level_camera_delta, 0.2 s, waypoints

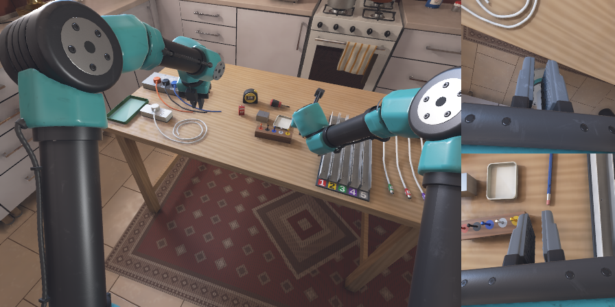R 273 577 706, 22 67 71, 96 0 -30, 13. L -111 484 704, 4 97 24, 99 0 -16, 13. Camera 702, 0 72 69, 100 0 0

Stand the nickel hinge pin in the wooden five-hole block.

done
